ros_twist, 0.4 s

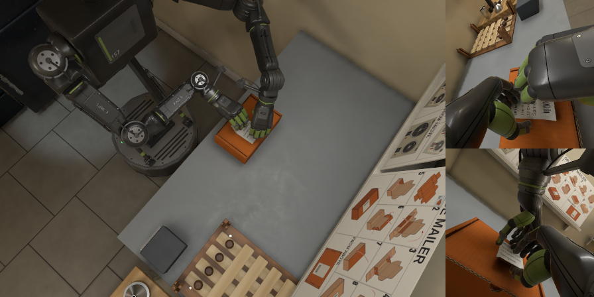R 510 132 904, 53 3 -84, 84 7 53, 24, tips 14 24 124, 21 64 125, 4 63 125, -13 63 122, -28 65 109. L 555 156 894, -11 8 -99, -52 85 12, 43, tips 15 -19 124, 21 -77 126, 4 -76 125, -13 -76 122, -27 -78 109. Base. Camera 744 -291 1982, -19 26 -95, 75 66 3

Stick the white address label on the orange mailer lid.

right_twist: {linear: {x: 0.003, y: 0.000, z: -0.007}, angular: {x: 0.00, y: 0.00, z: 0.00}}
right_gripper: {position: 0.022}
right_thumb: {thumb_x: 0.002, thumb_y: 0.002, thumb_z: -0.001}
right_index: {index_x: 0.000, index_y: 0.000, index_z: 0.000}
right_middle: {middle_x: 0.000, middle_y: 0.000, middle_z: 0.000}
right_ring: {ring_x: 0.000, ring_y: 0.000, ring_z: 0.000}
right_little: {little_x: 0.000, little_y: 0.000, little_z: 0.000}
left_twist: {linear: {x: 0.001, y: 0.000, z: 0.001}, angular: {x: 0.00, y: 0.00, z: 0.00}}
left_gripper: {position: 0.057}
left_thumb: {thumb_x: 0.000, thumb_y: 0.000, thumb_z: 0.000}
left_index: {index_x: 0.002, index_y: 0.008, index_z: 0.001}
left_middle: {middle_x: 0.000, middle_y: 0.000, middle_z: 0.000}
left_ring: {ring_x: 0.000, ring_y: 0.000, ring_z: 0.000}
left_little: {little_x: 0.000, little_y: 0.000, little_z: 0.000}
cmd_vel: {linear: {x: 0.000, y: 0.000}, angular: {z: 0.000}}
